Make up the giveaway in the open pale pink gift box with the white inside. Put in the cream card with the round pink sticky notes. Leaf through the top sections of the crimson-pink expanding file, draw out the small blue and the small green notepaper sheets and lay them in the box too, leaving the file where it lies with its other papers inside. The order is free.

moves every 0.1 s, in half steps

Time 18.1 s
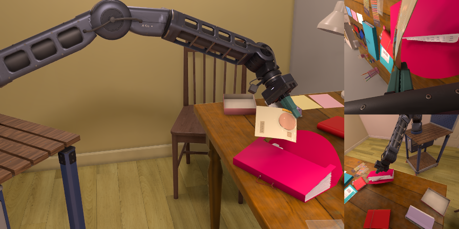C522 R597631555543570443458572555001e455550564

R494502529500490498500
R490502557500482498500
R487504581500476498500
R483508609500468498500
R478510628498462498500
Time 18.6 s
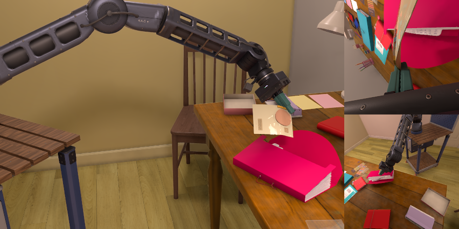C522 R595632568552569449451572549001e452545569

R477508638499458496500
R476508642501458496500
R476508642501458496500
R476508642500458498500
R474510644500458498500
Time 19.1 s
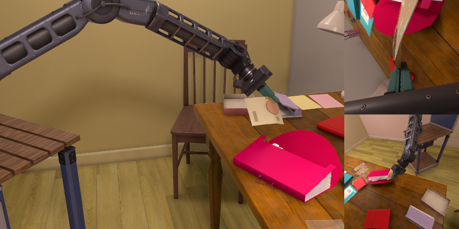C522 R590633599567567468440574531001e445540579

R475510640500458498500
R474508642501458496500
R474508642501456496500
R472510646501456496500
R472510642501458496500
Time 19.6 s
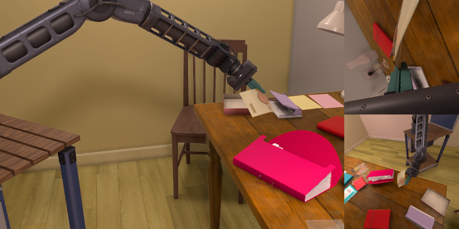C522 R585636630575566491435575511001e440540587

R472510644501458496500
R472508642498458498500
R472508644500458498500
R470506643501458496500
R470510643501458496500
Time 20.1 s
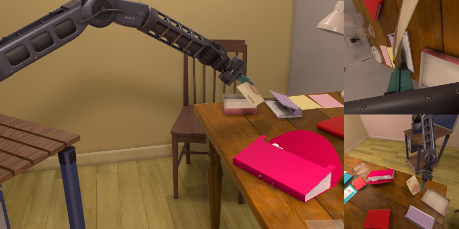C522 R579638662575564515437577490001e440546592

R468508643501456496500
R470510643501456496500
R469510639501458496500
R472518627500462498500
R477524612500466498500
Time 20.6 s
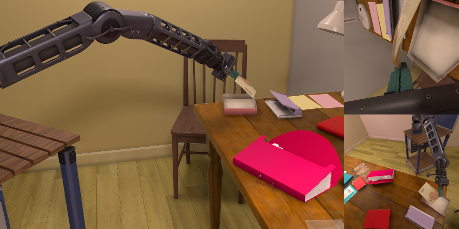C522 R572640693569562537445578471001e445559593

R483536582500474498500
R488542557500482498500
R494540529
R496534514
R499518504502498500500
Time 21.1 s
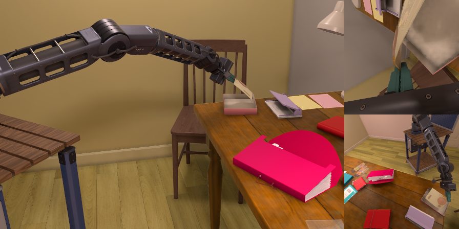C522 R570648705564562546450579464001e448573595

hold
hold
hold
R496506499500498498500
R494514499501498496500
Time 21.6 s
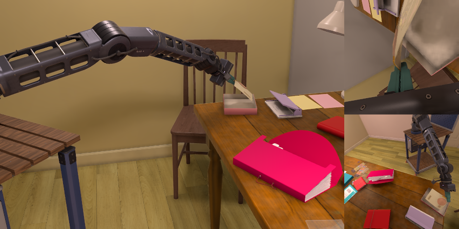C522 R570649705564561547450579464001e448573594

R490524501503496494500
R492530501505496495500
R496534499505496493500
R502536500505498493500
R506534503507498493500
